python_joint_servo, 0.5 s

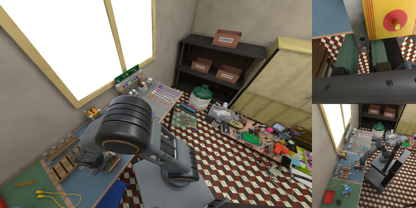R joints -62 24 122 0 34 31, 242 336 124, 1 1 -100, 52 -86 0, 21. Torso joints 517. Base. Camera 12 134 763, 61 -27 -75, -41 -91 0
arm.servo_j([-1.074, 0.426, 2.121, -0.001, 0.585, 0.533])
arm.gripper.move(0.021)
torso.move(0.517)
base.move(0.000, 0.000, 0.000)

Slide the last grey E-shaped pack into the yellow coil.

arm.servo_j([-1.071, 0.344, 2.090, -0.001, 0.697, 0.530])
arm.gripper.move(0.030)
